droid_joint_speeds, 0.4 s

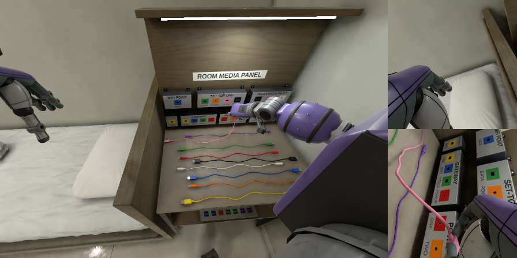R joints 12 70 -5 100 50 -32 -30, 495 -479 929, 40 -49 -77, 78 63 0, 4, tips 19 33 107, 18 59 109, 6 45 62, -10 43 56. L joints 98 45 -50 122 63 -107 61, 468 152 1187, 0 0 -100, -100 0 0, 96, tips 15 12 123, 21 -106 124, 4 -106 125, -13 -107 122. Torso joints 484. Base. Head -27 46. Camera 131 -36 1376, 62 -31 -72, -45 -89 0

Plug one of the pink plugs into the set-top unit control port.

[0.17, 0.38, -0.32, -0.08, 1.68, 0.39, -1.63, 1.00, -0.003, -0.003, 0.004, -0.001, 0.003, 0.004, 0.000, 0.000, 0.000, 0.000, 0.000, 0.000, 0.00, 0.00, 0.00, 0.00, 0.00, 0.00, 0.00, 0.00, 0.000, 0.000, 0.000, 0.000, 0.000, 0.000, 0.000, 0.000, 0.000, 0.000, 0.000, 0.000, 0.000, 0.000, 0.000, 0.000, 0.00, 0.00]
